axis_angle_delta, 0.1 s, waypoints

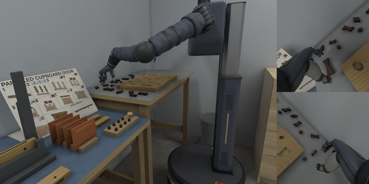R 471 -386 972, 0 0 -100, 100 0 0, 50, tips 15 14 124, 23 80 125, 6 79 125, -10 40 66, -21 39 60. L 628 167 889, 3 0 -100, -96 29 -3, 87, tips 15 4 125, 24 -98 126, 6 -98 126, -10 -40 66, -21 -39 60. Base. Camera 92 1173 1133, 30 -91 -27, -95 -30 -5

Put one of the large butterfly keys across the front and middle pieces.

right position: 0.0 0.1 0.1; rotation: -0.19 -0.42 0.89 0.6; gripper: 4.9; thumb: 0.0 0.0 0.0; index: 0.0 0.0 0.0; middle: 0.0 0.0 0.0; ring: 0.0 0.0 0.1; little: -0.1 0.0 -0.1
left position: 0.0 0.0 -2.6; rotation: -0.05 0.67 0.74 0.2; gripper: 6.8; thumb: 0.0 -0.7 0.0; index: 0.0 1.2 0.0; middle: 0.0 0.9 0.0; ring: 0.0 0.0 0.0; little: 0.0 0.0 0.0
base: 0.0 0.0 0.0
